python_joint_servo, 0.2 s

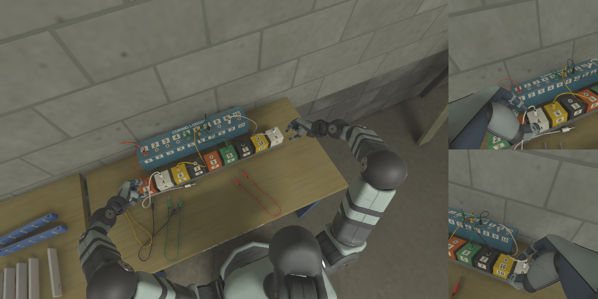R joints 159 18 -35 108 -45 -16 6, 506 -302 1075, 7 57 -82, 99 -14 -1, 15, tips 13 20 104, 12 59 106, 6 36 62, -8 34 55. L joints 160 18 -33 109 -42 -17 5, 507 308 1076, 7 -57 -82, -99 -13 1, 16, tips 13 -19 104, 13 -59 105, 6 -37 62, -8 -34 55. Torso joints 703. Base. Camera 119 77 1915, 45 -11 -89, -36 -93 -6
right.servo_j([2.776, 0.309, -0.603, 1.892, -0.786, -0.275, 0.100])
right.gripper.move(0.015)
right.move_thumb(0.013, 0.020, 0.104)
right.move_index(0.012, 0.059, 0.106)
right.move_middle(0.006, 0.036, 0.062)
right.move_ring(-0.008, 0.034, 0.055)
left.servo_j([2.799, 0.320, -0.568, 1.896, -0.737, -0.288, 0.093])
left.gripper.move(0.016)
left.move_thumb(0.013, -0.019, 0.104)
left.move_index(0.013, -0.059, 0.105)
left.move_middle(0.006, -0.037, 0.062)
left.move_ring(-0.008, -0.034, 0.055)
torso.move(0.703)
base.move(0.000, 0.000, 0.000)

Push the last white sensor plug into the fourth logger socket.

right.servo_j([2.777, 0.305, -0.601, 1.896, -0.785, -0.273, 0.101])
right.move_thumb(0.013, 0.019, 0.105)
right.move_index(0.012, 0.059, 0.105)
left.servo_j([2.797, 0.323, -0.570, 1.894, -0.738, -0.290, 0.091])
base.move(0.000, -0.001, 0.000)
